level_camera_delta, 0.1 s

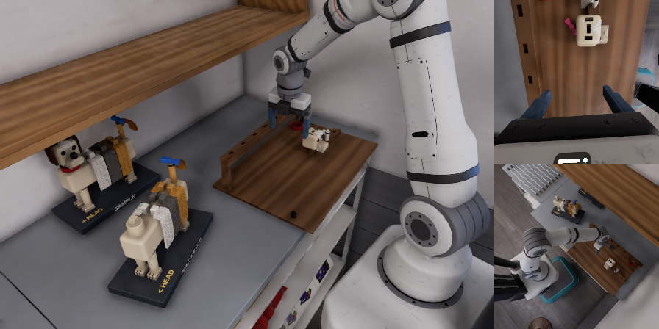R 112 543 902, 4 99 11, 86 2 -51, 96. Base. Camera 699, -1 60 80, 100 2 0

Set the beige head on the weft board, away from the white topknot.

R542515532496504502500
